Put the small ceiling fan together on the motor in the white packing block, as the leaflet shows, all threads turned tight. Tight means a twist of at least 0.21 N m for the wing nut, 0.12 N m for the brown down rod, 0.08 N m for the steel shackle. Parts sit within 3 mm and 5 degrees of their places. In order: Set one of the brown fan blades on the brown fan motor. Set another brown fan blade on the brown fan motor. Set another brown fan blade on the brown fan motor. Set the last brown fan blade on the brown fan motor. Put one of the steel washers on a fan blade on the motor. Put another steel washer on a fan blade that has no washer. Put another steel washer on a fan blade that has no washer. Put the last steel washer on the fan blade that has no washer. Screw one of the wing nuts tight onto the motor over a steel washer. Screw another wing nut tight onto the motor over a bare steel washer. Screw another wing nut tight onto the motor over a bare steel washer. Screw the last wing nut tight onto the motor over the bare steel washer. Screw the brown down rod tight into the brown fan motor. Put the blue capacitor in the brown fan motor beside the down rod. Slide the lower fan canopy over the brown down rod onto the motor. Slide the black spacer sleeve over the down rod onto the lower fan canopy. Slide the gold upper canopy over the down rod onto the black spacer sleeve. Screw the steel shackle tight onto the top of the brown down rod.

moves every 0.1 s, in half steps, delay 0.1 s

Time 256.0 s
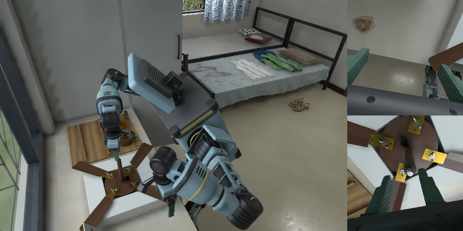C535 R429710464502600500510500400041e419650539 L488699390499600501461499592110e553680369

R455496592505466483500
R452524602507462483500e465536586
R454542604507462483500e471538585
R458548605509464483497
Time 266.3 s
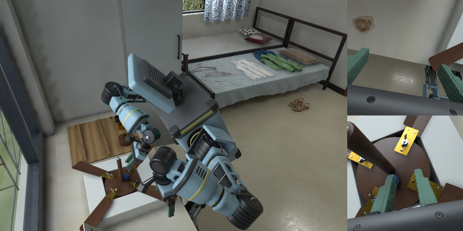C535 R437736474439579490483500599032e418662528 L488699390499600501461499592110e553681369

R468512631500576502500e489476545
R470518631500576502506e477496557
R472522631500578500500e469512570
R476524630500578500504
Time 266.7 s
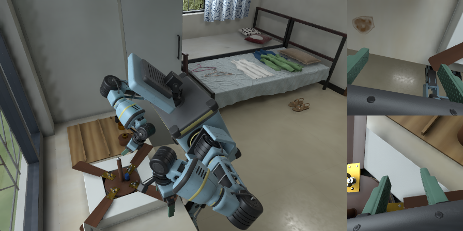C535 R430737502443579522537500593048e414658539 L488699390499600501461499592110e553681369

R476524628500576500500
R479524626500576500500
R479524624500576500500
R481524623500574500500e497518627
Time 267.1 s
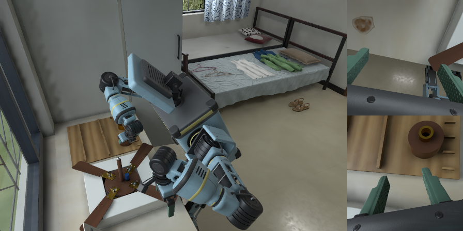C535 R425743530465579550582500557052e408663560 L488699390499600501461499592110e553681369

R483526609500566500500
R486526591500558500500
R491524561500540500500
R495520532500520500500
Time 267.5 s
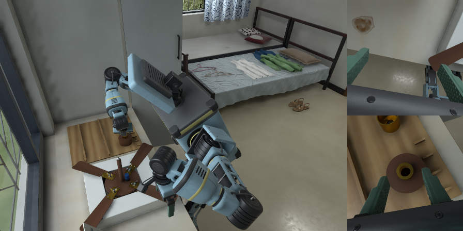C535 R421748554494580560600500510052e408668587 L488699390499600501461499592110e553681369

R498510510502506500500
R500502502502502500500
hold
hold
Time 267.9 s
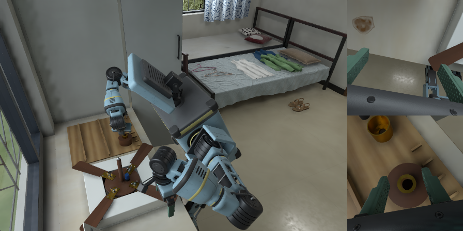C535 R421751558500579561600500500052e409670591 L488699390499600501461499592110e553681369

R498506500500504500500
R498512498500508500496
R498522498500512500500
R498530500500514500500
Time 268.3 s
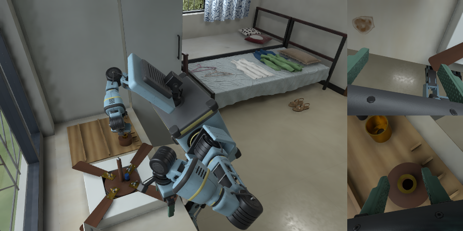C535 R420752558502579561600500497048e409671591 L488699390499600501461499592110e553681369

R498530502500512500500
R500524500500508502500
R500514500
R502508500500500500500
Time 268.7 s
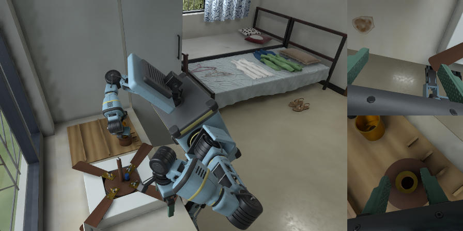C535 R420758558507579561599500488048e408675590 L488699390499600501461499592110e553681369

hold
hold
R498500500500500500472
hold
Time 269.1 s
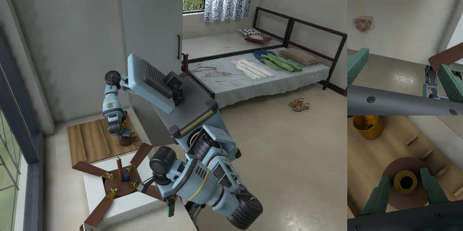C535 R420759558507579561599500488048e408676590 L488699390499600501461499592110e553681369

hold
hold
hold
hold
R503486494500496500500e501486496
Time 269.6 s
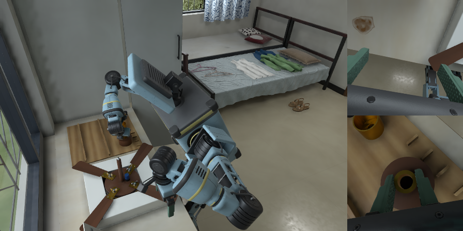C535 R420759558507579561599500488032e408676590 L488699390499600501461499592110e553681369

R502470486500490500500e500478484
R502448464500476500500e499464465 Le500500500
R503432440500458500500e499452441
R505422418502442500500
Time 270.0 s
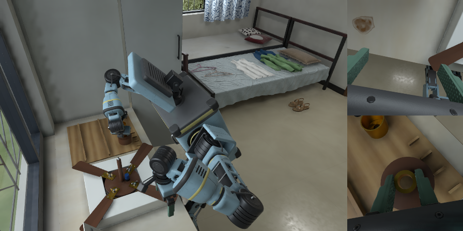C535 R420753554501579561600500498032e408671586 L488699391499600500461499592110e553680369

R503416403502434500500
R504418397502430498500
R506422398500430498500e522444422
R506422396500430500500e526444433
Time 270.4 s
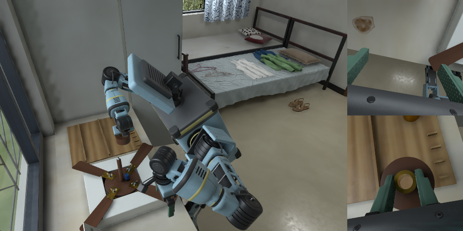C535 R421735534473579555590500544032e409659568 L488699390499600501461499592110e553681369

R506420396500430500500e531450442
R508420394500430500500e529456456
R509420390500430500500e529458466
R511422390500430498500
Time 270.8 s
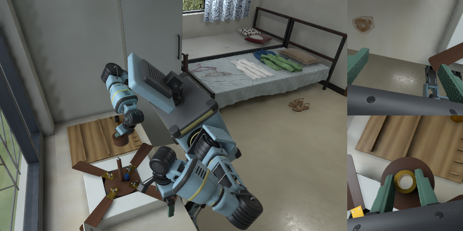C535 R423717511448579533554500584032e415648555 L488699390499600501461499592110e553680369

R511422390500428498500
R513428387500426500500
R514440383500424500500e513488482
R516466381500424500500e503504478
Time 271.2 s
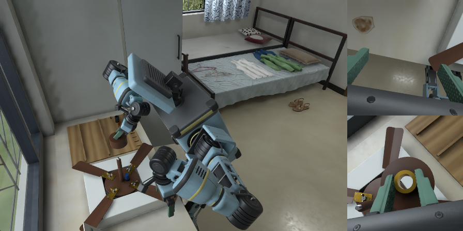C535 R426700486439579502503500600032e420642550 L488699390499600501461499592110e553681369

R517494387500426500500e492522474
R515526413500442498500e485532477
R509544445498464498500
R504554474498482500500
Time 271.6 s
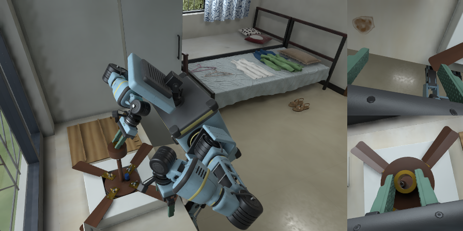C535 R429697463446579471452499588032e420645544 L488699390499600501461499592110e553681369

R501550494
R500536502
R500520502
R500510500
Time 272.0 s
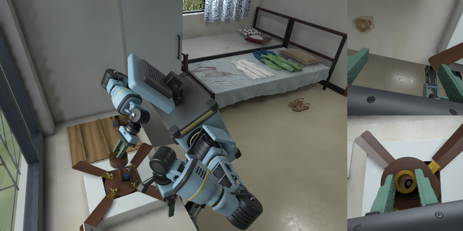C535 R430707460448579466446500584032e417651542 L488699390499600501461499592110e553681369

hold
hold
hold
R500502502
R499506504
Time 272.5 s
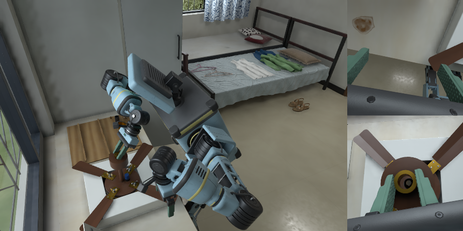C535 R430708460448579467446500584032e417652541 L488699390499600501461499592110e553681369

R499510504
R498510502
R498510502
R500510502
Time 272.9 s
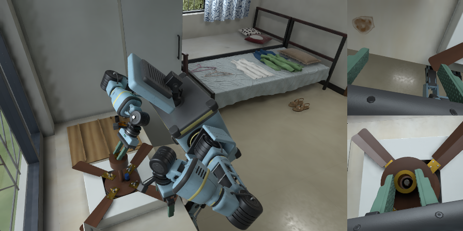C535 R430710460448579467446500584032e416652541 L488699390499600501461499592110e553681369

R500510502
R500510500
R500512500
R500512500
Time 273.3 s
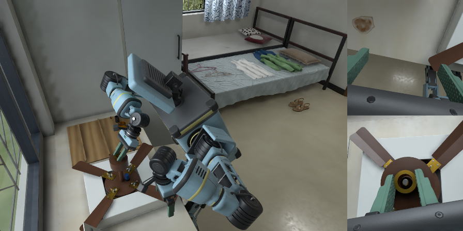C535 R430713460448579467446500584032e416654541 L488699390499600501461499592110e553681369

R500508500
R500504500
hold
hold
R500516500
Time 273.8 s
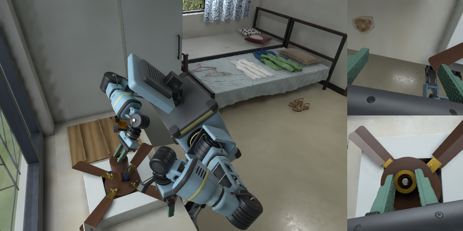C535 R430714460448579467446500584032e416655541 L488699390499600501461499592110e553681369

R500536500
R500554500
R500564500e492530485
R500566500e495530483
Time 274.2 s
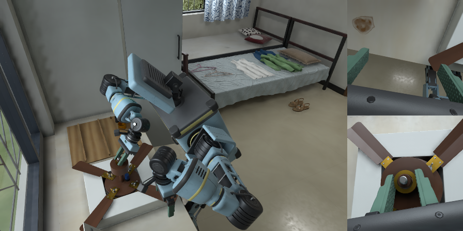C535 R430721460448579467446500584032e415658539 L488699390499600501461499592110e553681369

R500564502e494530485
R500558502
R500546500
R500534500
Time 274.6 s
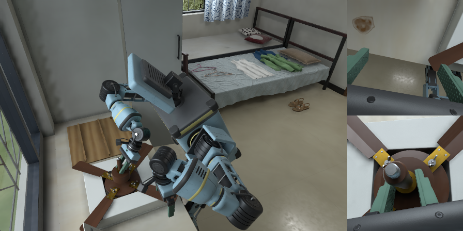C535 R430735460448579467446500584032e413665535 L488699390499600501461499592110e553681369

R500522500
R500514502
R500510502
R500506500
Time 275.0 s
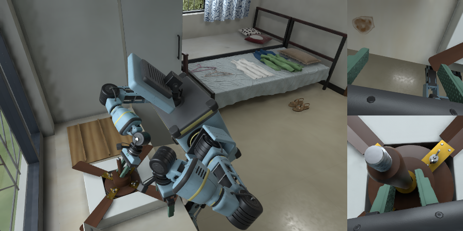C535 R430741460448579467446500584032e413669534 L488699390499600501461499592110e553681369

hold
hold
R500502500500500500518
hold
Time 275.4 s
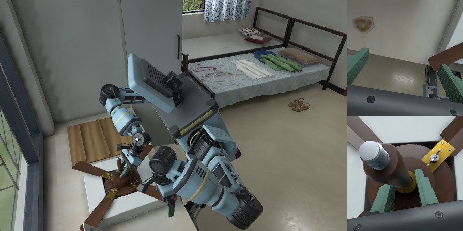C535 R430742460448579466446500584032e413669533 L488699390499600501461499592110e553681369

hold
hold
R505496505
R515490510
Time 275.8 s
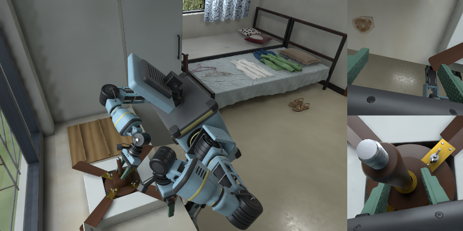C535 R430742460448579467446500584050e413669533 L488699390499600501461499592110e553681369

R525484524
R532478543502502498500
R518482568505506495500
R494496592506510489500
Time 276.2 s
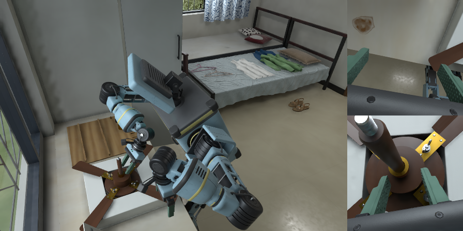C535 R435738468449580468447500585050e413667535 L488699390499600501461499592110e553681369

R464508604508512485500
R437516606509516483500e472502627
R423518604509516483500
R420516601509516483500
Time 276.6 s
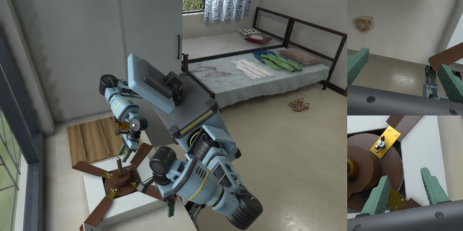C535 R426740490455586477456501590050e407666556 L488699390499600501461499592110e553681369

R423516604508514485500
R427516608506514487500
R436514614506512487500e535516641
R447512619506512487500e548518635
